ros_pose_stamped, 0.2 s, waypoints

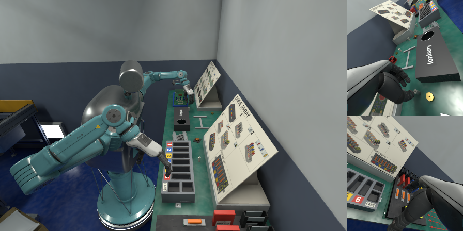R 339 -419 241, 0 0 -100, 94 -35 0, 96, tips 15 -12 123, 21 106 124, 4 106 125. L 493 399 76, -1 0 -100, -61 79 1, 21, tips 15 -29 124, 24 -64 125, 7 -64 125. Base. Camera 440 -841 701, -5 86 -52, 100 4 -3
right_pose: {position: {x: 0.3392, y: -0.4195, z: 0.2406}, orientation: {x: 0.821, y: 0.571, z: 0.000, w: 0.001}}
right_gripper: {position: 0.0960}
right_thumb: {thumb_x: 0.0150, thumb_y: -0.0120, thumb_z: 0.1231}
right_index: {index_x: 0.0212, index_y: 0.1057, index_z: 0.1242}
right_middle: {middle_x: 0.0040, middle_y: 0.1063, middle_z: 0.1253}
left_pose: {position: {x: 0.4928, y: 0.3991, z: 0.0764}, orientation: {x: 0.324, y: -0.946, z: -0.003, w: 0.003}}
left_gripper: {position: 0.0207}
left_thumb: {thumb_x: 0.0154, thumb_y: -0.0286, thumb_z: 0.1241}
left_index: {index_x: 0.0238, index_y: -0.0644, index_z: 0.1251}
left_middle: {middle_x: 0.0066, middle_y: -0.0644, middle_z: 0.1250}
base: {forward: 0.0000, left: 0.0000, turn_left: 0.000}

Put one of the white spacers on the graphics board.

right_pose: {position: {x: 0.3392, y: -0.4194, z: 0.2407}, orientation: {x: 0.821, y: 0.571, z: 0.001, w: 0.001}}
right_index: {index_x: 0.0212, index_y: 0.1056, index_z: 0.1243}
left_pose: {position: {x: 0.4934, y: 0.4000, z: 0.0724}, orientation: {x: 0.324, y: -0.946, z: 0.000, w: 0.000}}
left_gripper: {position: 0.0216}
left_thumb: {thumb_x: 0.0154, thumb_y: -0.0285, thumb_z: 0.1250}
left_index: {index_x: 0.0238, index_y: -0.0651, index_z: 0.1249}
left_middle: {middle_x: 0.0066, middle_y: -0.0653, middle_z: 0.1248}
